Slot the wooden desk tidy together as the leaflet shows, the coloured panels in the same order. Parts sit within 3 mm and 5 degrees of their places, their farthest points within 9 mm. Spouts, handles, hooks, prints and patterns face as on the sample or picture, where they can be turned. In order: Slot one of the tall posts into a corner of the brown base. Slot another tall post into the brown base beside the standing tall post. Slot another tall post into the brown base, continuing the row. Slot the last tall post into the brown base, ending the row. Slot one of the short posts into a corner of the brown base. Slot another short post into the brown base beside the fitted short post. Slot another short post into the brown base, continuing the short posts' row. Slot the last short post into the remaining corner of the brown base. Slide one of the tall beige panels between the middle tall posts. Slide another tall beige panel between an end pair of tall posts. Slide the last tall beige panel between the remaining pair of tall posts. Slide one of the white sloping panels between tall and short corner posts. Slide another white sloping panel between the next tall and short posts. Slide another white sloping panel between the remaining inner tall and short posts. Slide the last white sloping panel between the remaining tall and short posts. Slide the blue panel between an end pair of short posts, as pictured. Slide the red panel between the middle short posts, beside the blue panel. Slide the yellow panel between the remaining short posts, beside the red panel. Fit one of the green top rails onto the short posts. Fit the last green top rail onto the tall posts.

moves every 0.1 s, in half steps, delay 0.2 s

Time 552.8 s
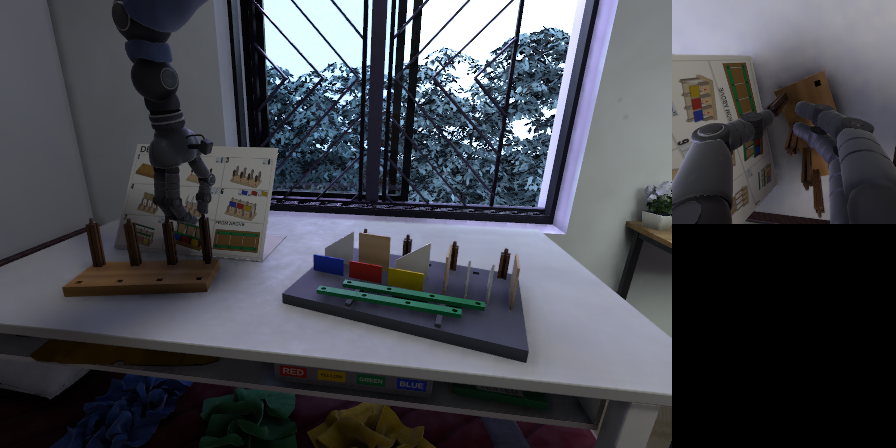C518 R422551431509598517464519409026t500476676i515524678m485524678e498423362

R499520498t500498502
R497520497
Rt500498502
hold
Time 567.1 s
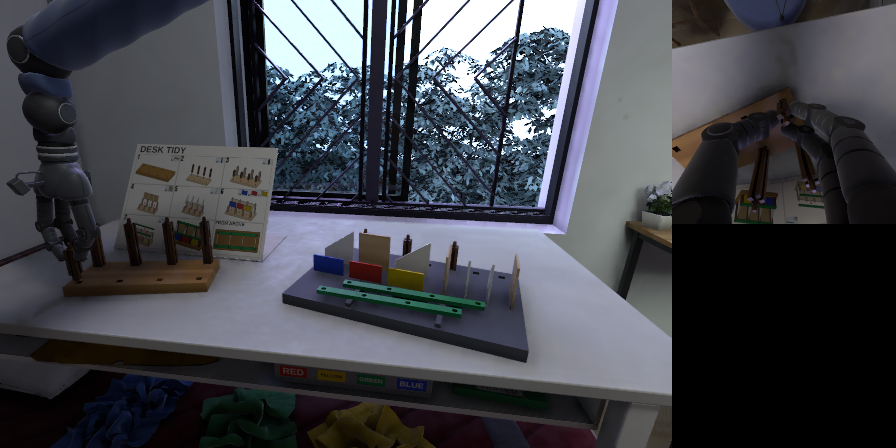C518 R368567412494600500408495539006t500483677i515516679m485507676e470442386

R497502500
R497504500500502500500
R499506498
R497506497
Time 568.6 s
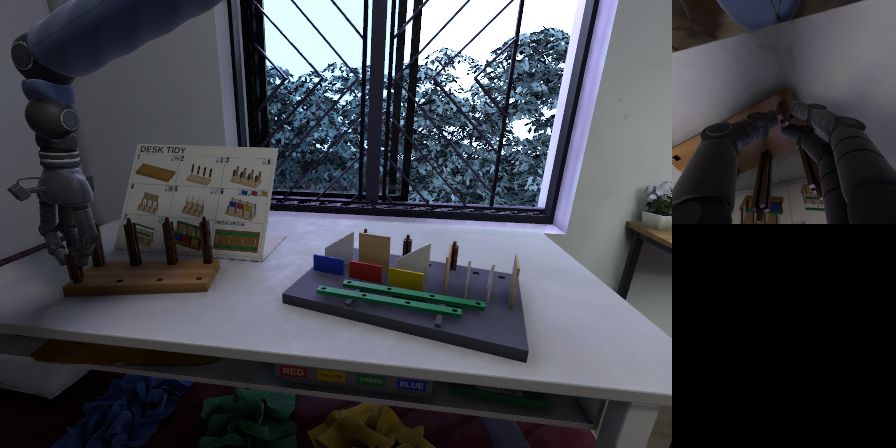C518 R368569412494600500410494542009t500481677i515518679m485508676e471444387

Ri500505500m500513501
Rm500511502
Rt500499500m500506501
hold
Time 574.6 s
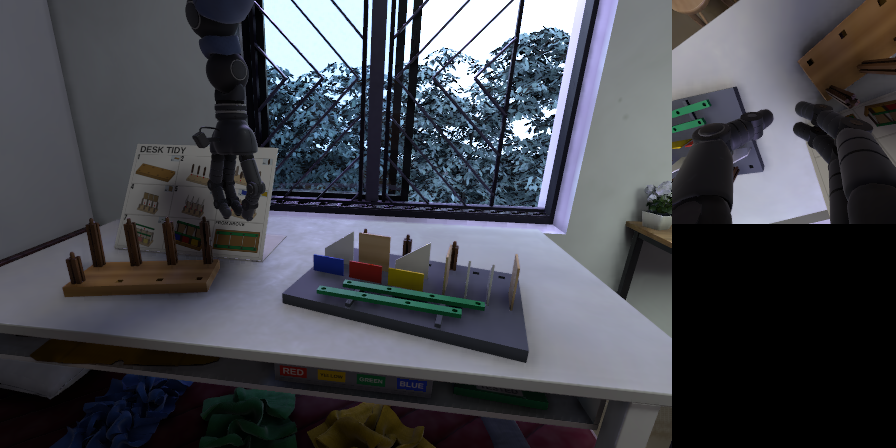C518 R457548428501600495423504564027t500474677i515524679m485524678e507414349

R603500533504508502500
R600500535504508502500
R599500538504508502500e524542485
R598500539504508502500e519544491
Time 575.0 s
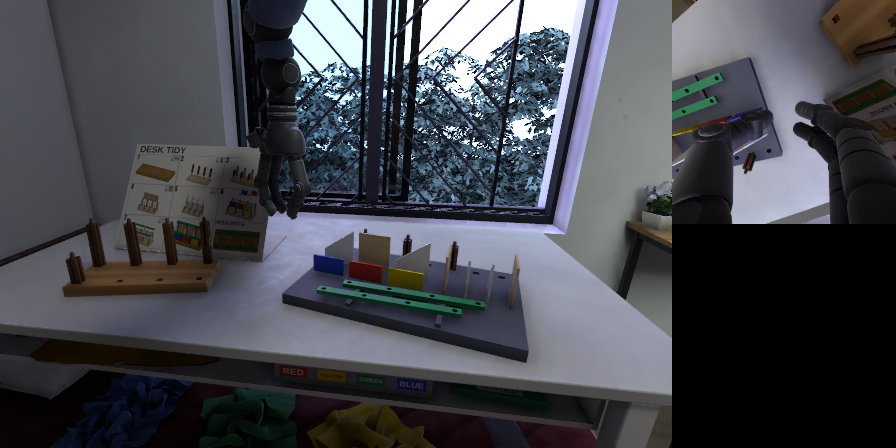C518 R476549434498600497426501567027t500474677i515524679m485524678e512417343

R598502539504508502500
R596504541504506502500
R596508541503506500500
R589514539503506500500
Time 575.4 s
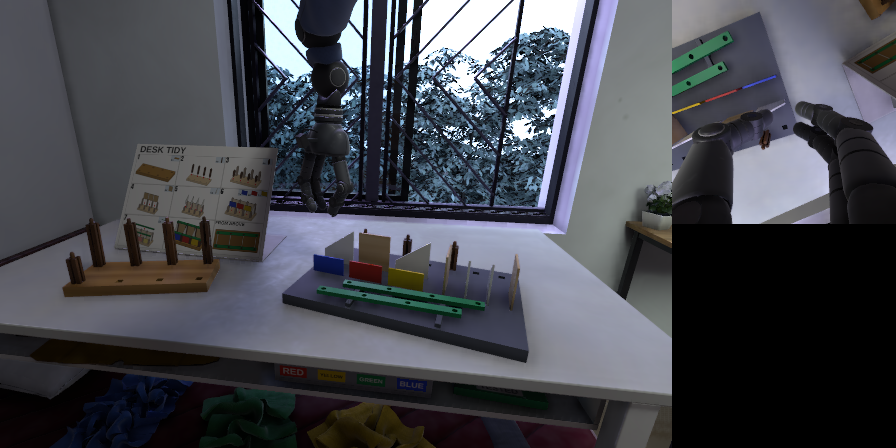C518 R500550444495600499430497572027t500474677i515524679m485524678e515424342

R578522535503506500500
R562528526504506499500
R541534517504504499500e499550514
R521532509e501548510
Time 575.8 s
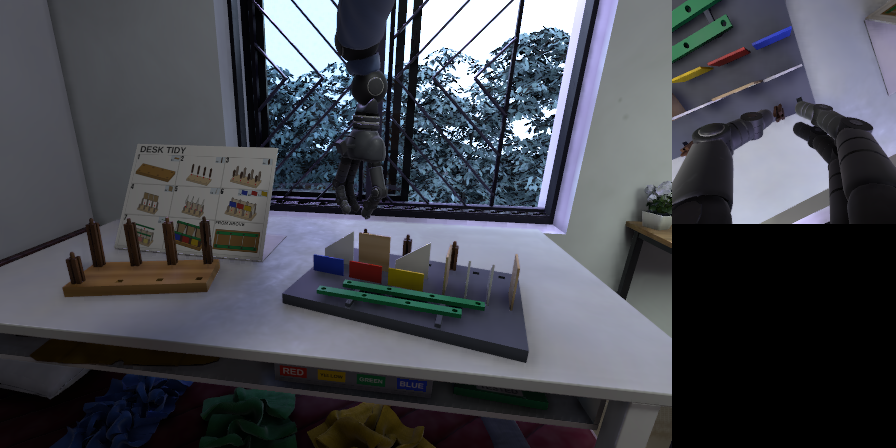C518 R515554451494600501433496574027t500474677i515524679m485524678e514430346

R507524502
R498510501
R496502498
R496498498500500500500
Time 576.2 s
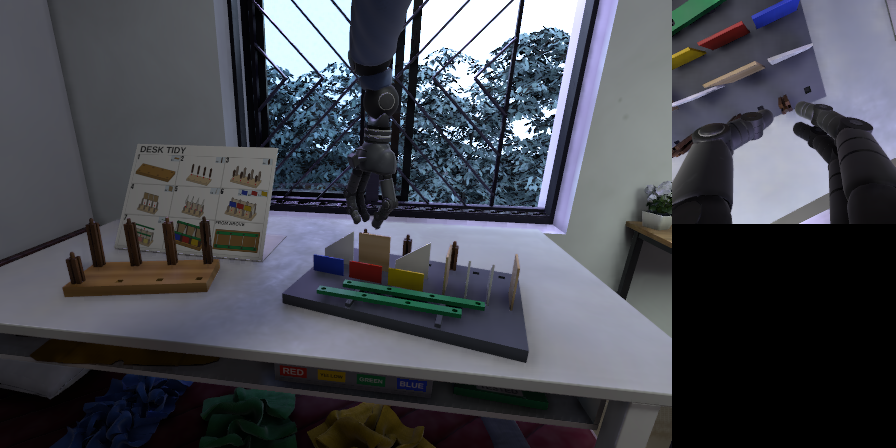C518 R518560452494600502434495575027t500474677i515524679m485524678e514436347

hold
hold
R497500503500498500500
R495508504
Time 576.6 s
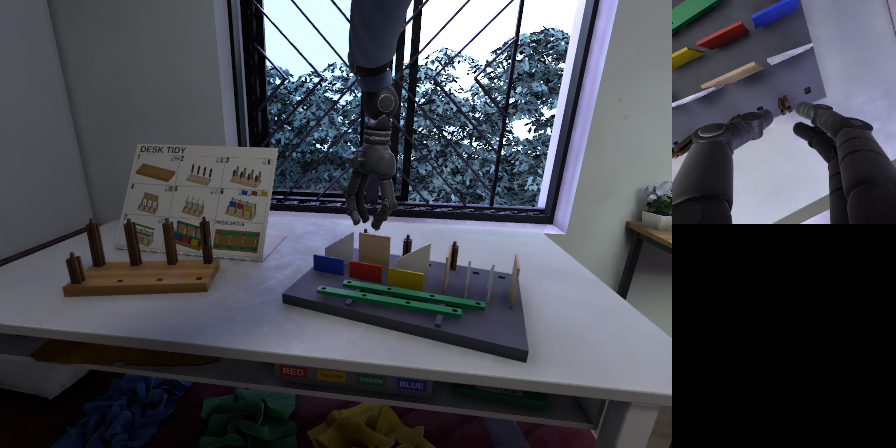C518 R518560452494600502434495575027t500474677i515524679m485524678e514436347

R495522504500498500500
R497534503500498500500
R497536500
R497532497
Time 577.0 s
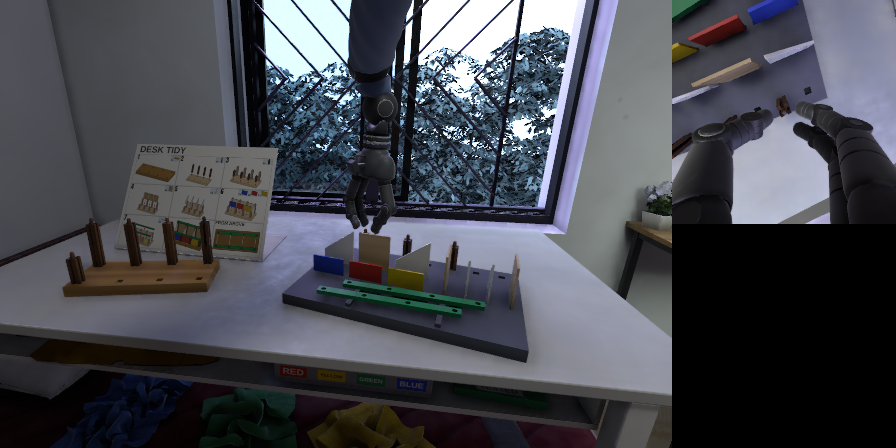C518 R518566453494600501432495573027t500474677i515524679m485524678e513439349

R499520498502500499500
R499510498
R497504497
hold
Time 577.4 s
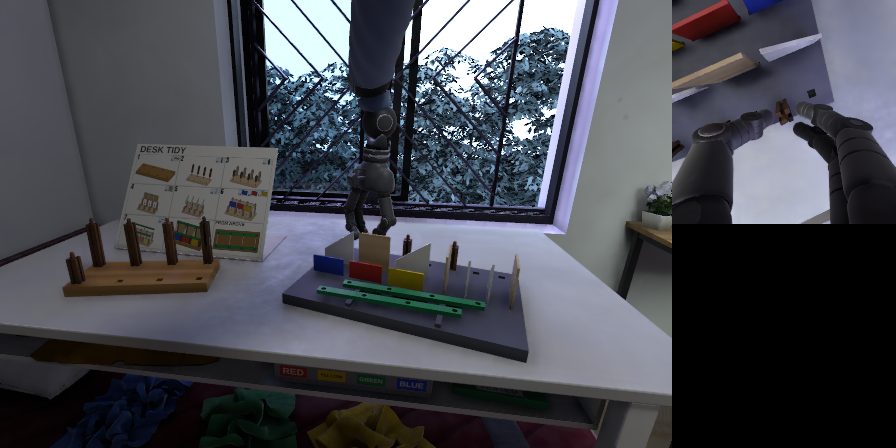C518 R518571454494600502432495573027t500474677i515524679m485524678e513442350

hold
Rt500505500i500495500m500496500
Rt500506500i500494500m500495500
Rt500506500i500494500m500495500
Rt500506500i500494500m500495500
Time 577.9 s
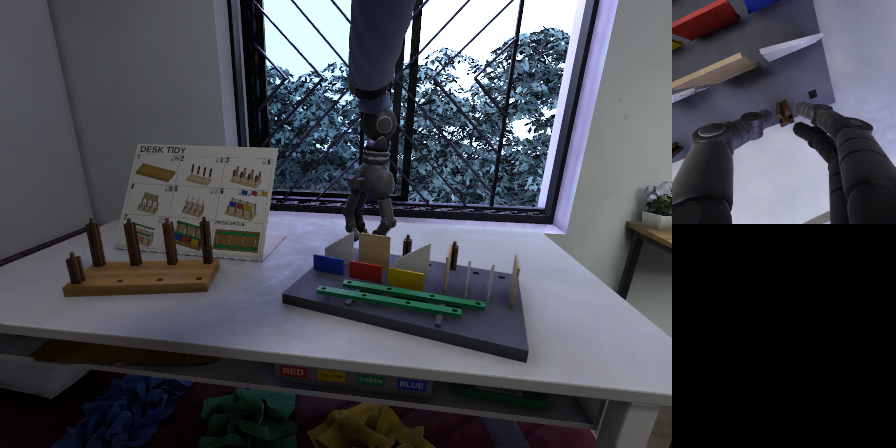C518 R518571453494600502432495573023t500476677i515522679m485523678e513443349

Rt500506500i500494500m500495500
Rt500506500i500494500m500495500
Rt500500499i500499499m500495500
Rm500495500
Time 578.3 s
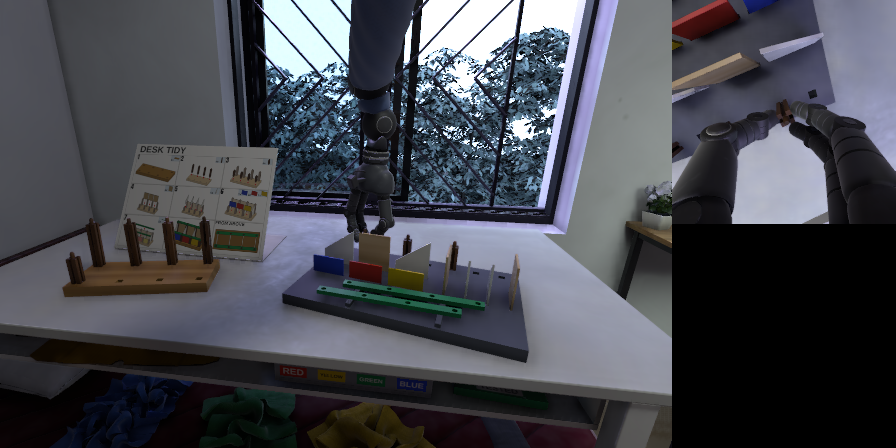C518 R518571453494600502432495573011t500483678i515517679m485516678e513443349

Rm500495500
Rm500495500
Rm500498500
Rt500503499i500496499m500499499
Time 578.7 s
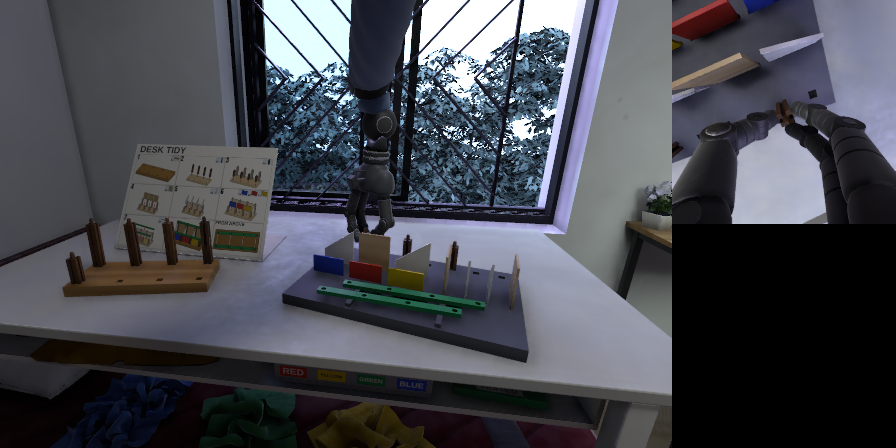C518 R518571453494600502432495573010t500481677i515517678m485510678e513443349

Rt500506498i500494498m500498498
hold
R499494498m500498499
R499486498
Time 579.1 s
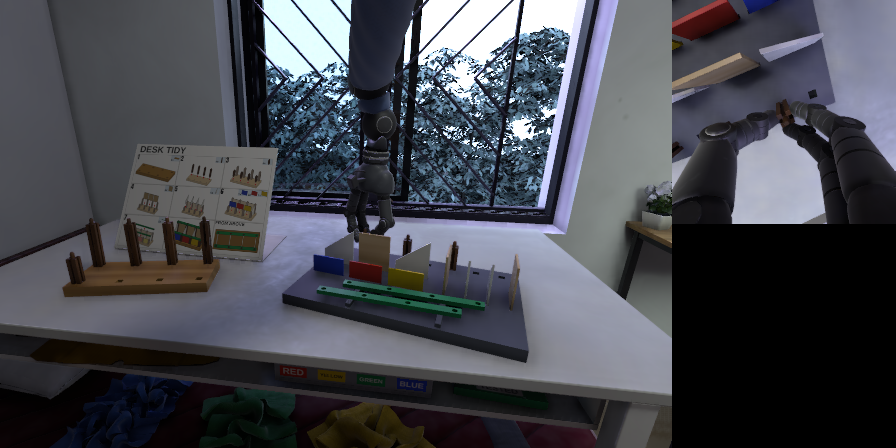C518 R518571453494600502432495573006t500483676i515516678m485508677e513443349

R497474500i500494498
R496456498
R490438495e497470500
R475422490500498500500e501456492
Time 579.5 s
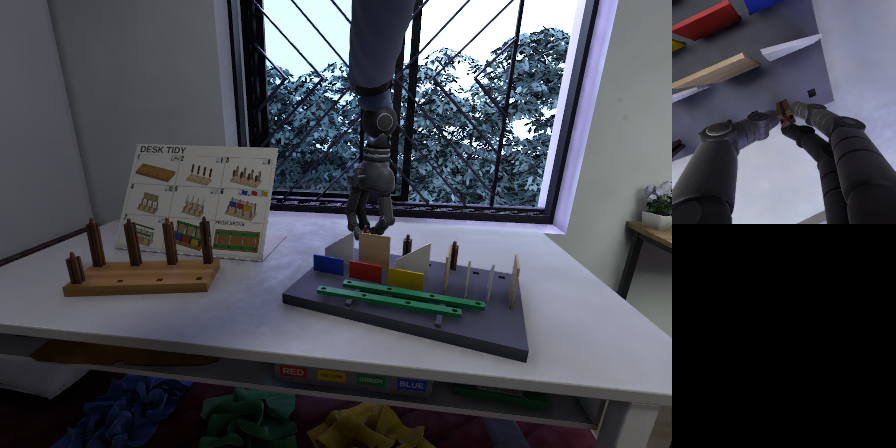C518 R518568453494600502432495573006t500483676i515516678m485507676e513440348

R456412483500496500500
R433424471500492500500
R412444463498490501500
R398470456497490500500
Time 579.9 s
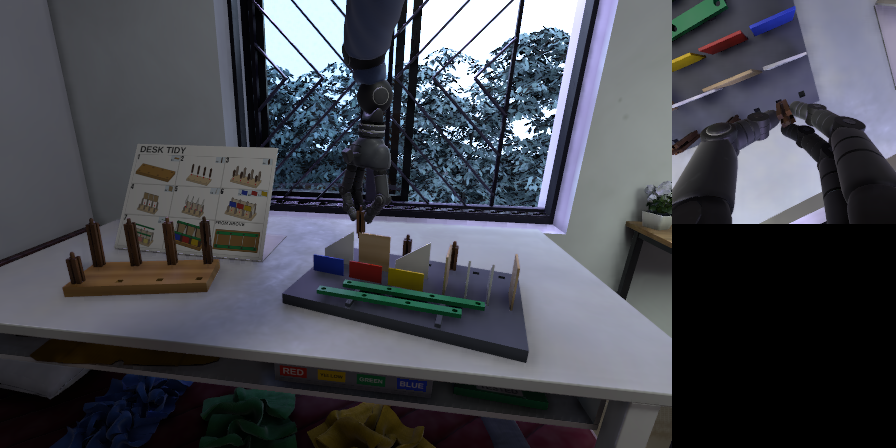C518 R512552451494600502431494572006t500483676i515516678m485507676e516430343

R394486454498490501500e507490486
R393500453498490501500e505496490
R391502454498490501500e503498495
R391504457498490501500e498504504
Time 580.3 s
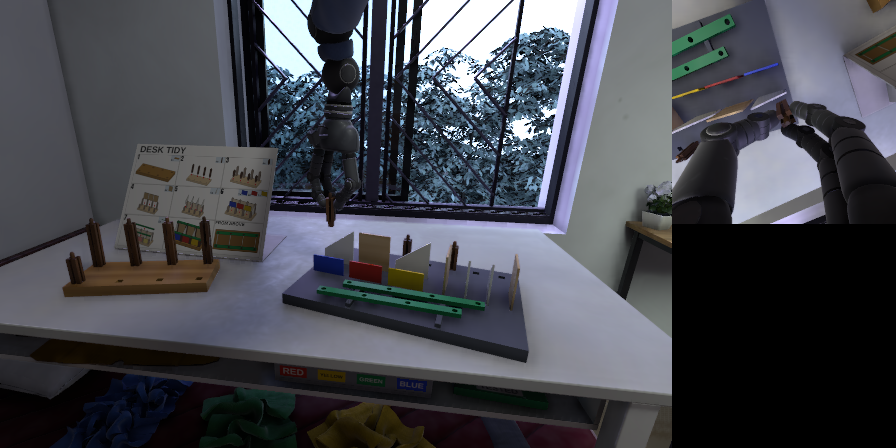C518 R489547440495600501425495566006t500483676i515516678m485507676e518426338

R389504458498490501500e497506508
R389506458498490501500e492506515
R389504461498490501500e489506520
R386504464498488501500e484506527
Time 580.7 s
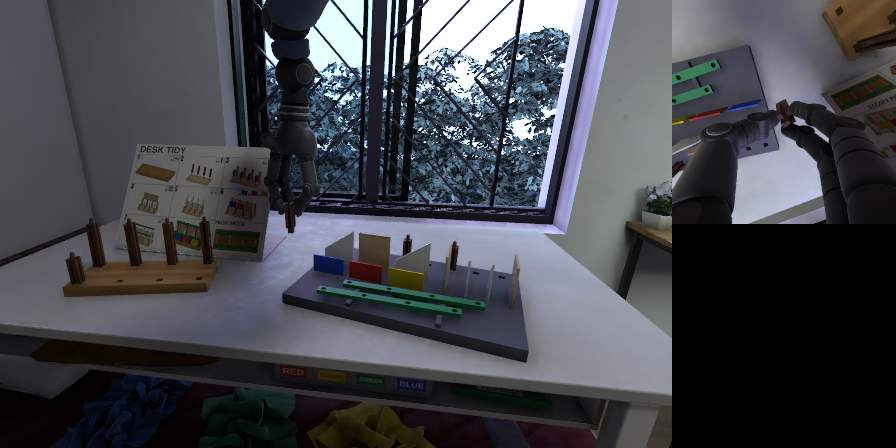C518 R466549431495600501421495560006t500483676i515516678m485507676e517425339

R386504467500488503500e479506531
R387504471500488503500
R386504472498488501500
R385504475498490501500
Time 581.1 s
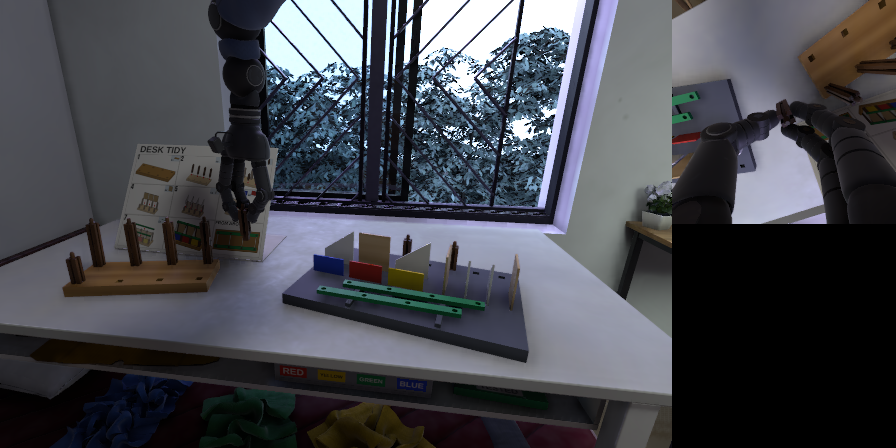C518 R443551424494600500416495554006t500483676i515516678m485507676e513426346

R387506477498490501500e457504554
R385506478498488501500
R385504481500488500500
R385510484501488502500
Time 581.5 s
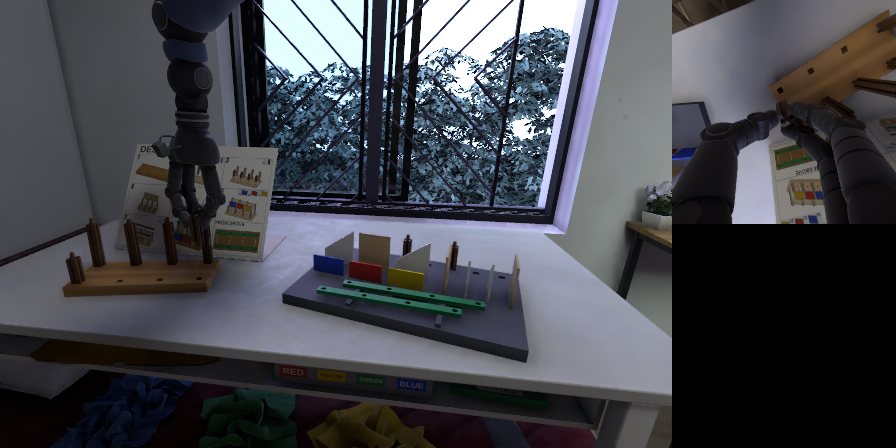C518 R419552419495600499412496547006t500483676i515516678m485507676e503426358

R388518484501488502500e443520560
R401528483498490501500e445522556
R413536485498492501500e448528550
R441542490500494500500
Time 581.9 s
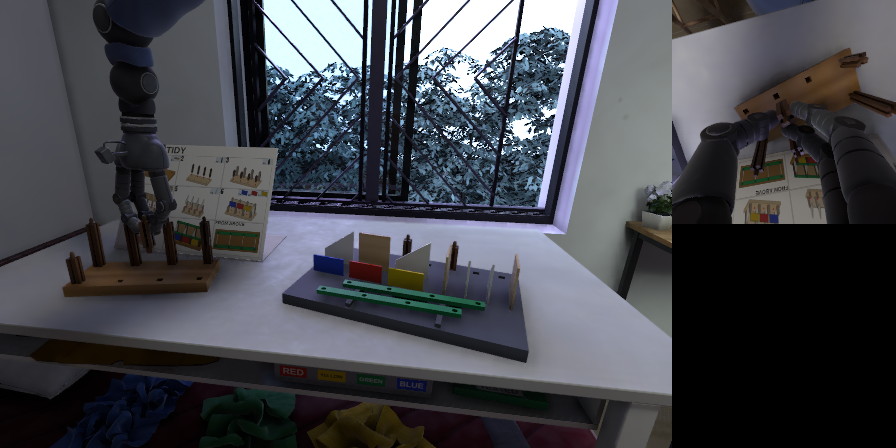C518 R397556416495600499408496539006t500483676i515516678m485507676e490429371

R462544493
R483534496
R492522497
hold
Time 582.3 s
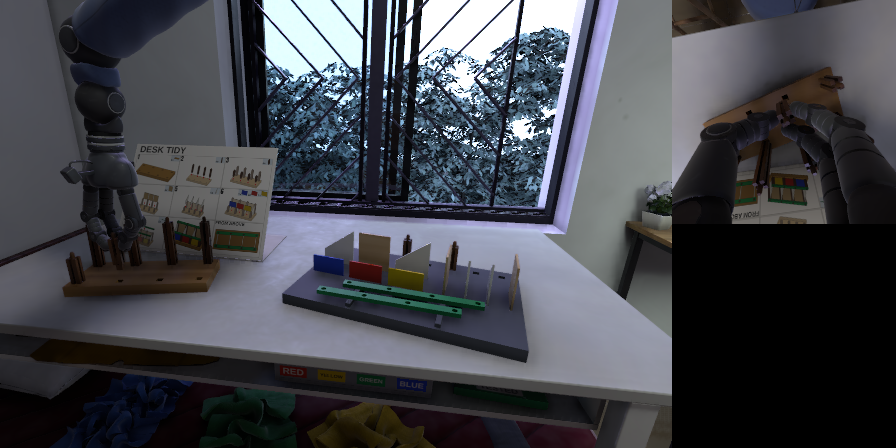C518 R388565414495600498407496537006t500483676i515516678m485507676e484436377

hold
hold
R499498498
hold
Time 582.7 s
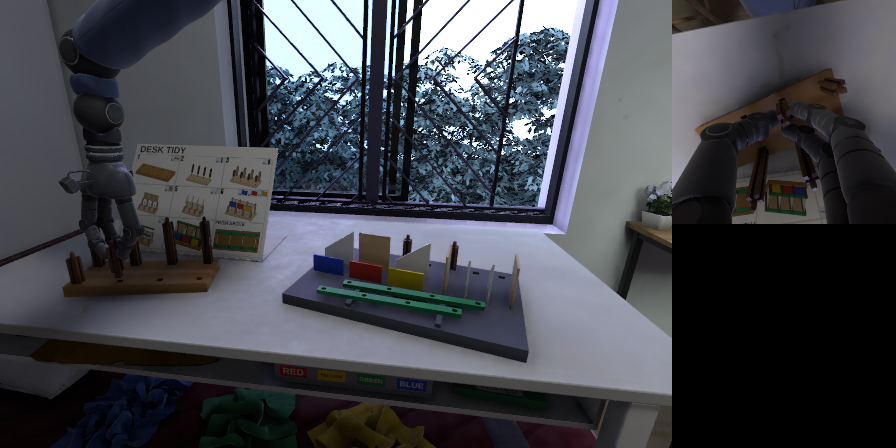C518 R388566414495600498407496537006t500483676i515516678m485507676e483437377

hold
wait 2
R499500498501502502500
R499504498501504504500
R500506497501506504500
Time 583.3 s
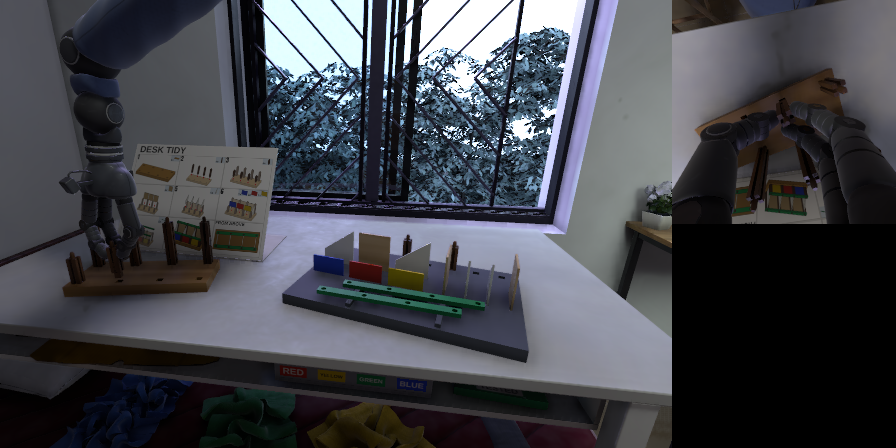C518 R388567414494600499407495537006t500483676i515516678m485507676e484437377

R500506497500506503500
R497506497500504503500
R496508498
R499508498
